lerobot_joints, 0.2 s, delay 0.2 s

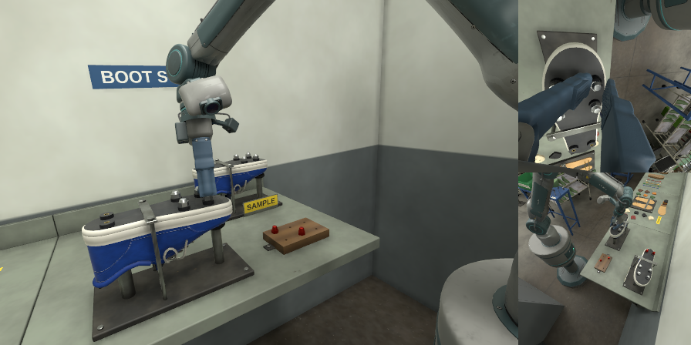R joints -14 31 89 12 75 -55, 529 181 200, -29 14 -95, -86 41 32, 21. Torso joints 135. Camera 88 420 353, 74 -63 -25, -66 -75 -7
{"j1.pos": -14.4, "j2.pos": 30.6, "j3.pos": 89.3, "j4.pos": 12.5, "j5.pos": 74.7, "j6.pos": -55.1, "grip.pos": 23, "t1.pos": 134.5}

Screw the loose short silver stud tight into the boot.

{"j1.pos": -20.2, "j2.pos": 33.5, "j3.pos": 84.5, "j4.pos": -2.1, "j5.pos": 81.0, "j6.pos": -95.9, "grip.pos": 23, "t1.pos": 134.6}
